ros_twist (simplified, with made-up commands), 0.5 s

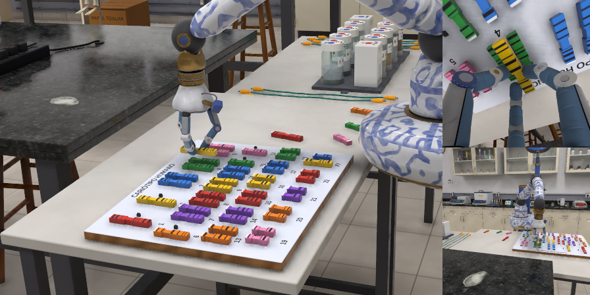R 565 221 920, 1 0 -100, 86 51 1, 18, tips 0 -17 146, 16 9 146, -15 8 145. Base. Camera -128 1622 1506, 38 -85 -35, -92 -39 -5

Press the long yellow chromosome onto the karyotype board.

twist: {linear: {x: 0.000, y: 0.000, z: 0.000}, angular: {x: 0.00, y: 0.00, z: 0.00}}
gripper: {position: 0.004}
thumb: {thumb_x: 0.000, thumb_y: 0.000, thumb_z: 0.000}
index: {index_x: 0.000, index_y: 0.000, index_z: 0.000}
middle: {middle_x: 0.000, middle_y: 0.000, middle_z: 0.000}
cmd_vel: {linear: {x: 0.007, y: 0.164}, angular: {z: 0.000}}
